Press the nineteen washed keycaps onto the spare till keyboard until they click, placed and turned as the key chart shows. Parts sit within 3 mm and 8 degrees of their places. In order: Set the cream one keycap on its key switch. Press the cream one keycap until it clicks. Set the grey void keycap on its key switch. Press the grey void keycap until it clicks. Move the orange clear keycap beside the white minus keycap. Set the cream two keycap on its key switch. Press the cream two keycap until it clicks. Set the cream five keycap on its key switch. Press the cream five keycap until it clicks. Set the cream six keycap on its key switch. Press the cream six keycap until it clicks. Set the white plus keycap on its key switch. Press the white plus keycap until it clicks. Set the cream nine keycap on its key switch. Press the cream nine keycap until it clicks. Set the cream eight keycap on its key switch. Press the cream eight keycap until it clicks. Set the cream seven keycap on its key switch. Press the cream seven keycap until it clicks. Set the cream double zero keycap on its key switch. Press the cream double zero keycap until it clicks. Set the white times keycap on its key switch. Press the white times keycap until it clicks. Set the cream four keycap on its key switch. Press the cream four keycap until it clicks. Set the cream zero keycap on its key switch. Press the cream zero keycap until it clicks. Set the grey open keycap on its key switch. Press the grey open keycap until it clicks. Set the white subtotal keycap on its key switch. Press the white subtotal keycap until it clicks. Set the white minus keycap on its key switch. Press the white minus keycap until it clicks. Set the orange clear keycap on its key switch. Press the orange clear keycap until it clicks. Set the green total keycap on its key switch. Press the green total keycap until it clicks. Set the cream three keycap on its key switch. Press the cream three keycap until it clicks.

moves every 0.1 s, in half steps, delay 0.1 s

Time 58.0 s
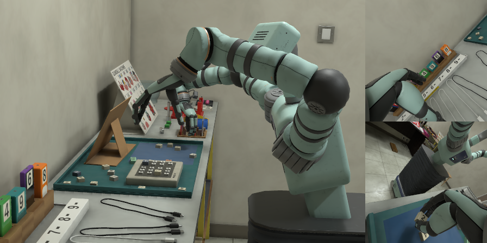C513 R511642812500600500546500411016t513525604i518553605m503554605e557582794 L490581587500600500600500492081t513510603i518411604m503410605e574555546

R483496421500408500500e470474481
R483496418498406499500
R485496419498408499500
R483496421500408500500
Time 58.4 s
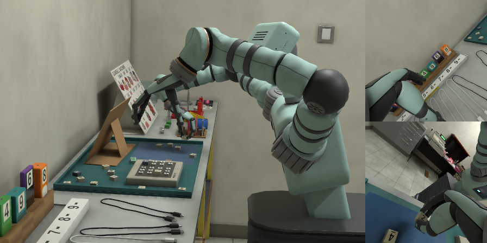C513 R506642793500600500595500470016t513525604i518553605m503554605e551575790 L489581586500600500600500492081t513510603i518411604m503410605e574555547

R482496423500408500500
R482498423500408500500
R483498421500408500500
R483496421498408499500
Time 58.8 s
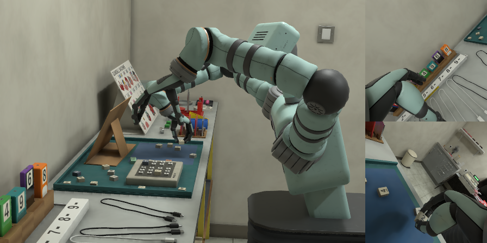C513 R502642778500600501595500531016t513525604i518553605m503554605e546572786 L489581586500600500600500492081t513510603i518411604m503410605e574555547

R482496423498408499500
R482498423500408500500
R482498423499408502500
R482496423497408501500
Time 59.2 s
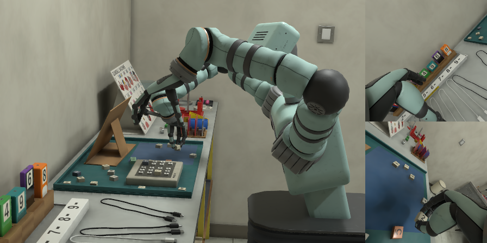C513 R498642761500600501552499586016t513525604i518553605m503554605e539567780 L489581586500600500600500492081t513510603i518411604m503410605e574555547

R482496423498408499500
R482498423498408499500
R482496423497408501500
R482496423499408502500
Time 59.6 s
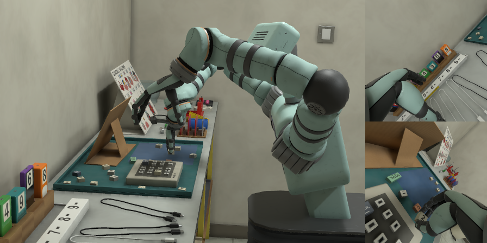C513 R494642744501600501483499599016t513525604i518553605m503554605e535564774 L489581586500600500600500492081t513510603i518411604m503410605e574555547

R483498426499408502500
R483498426497408501500
R481496424497410501500
R481496429497414501500
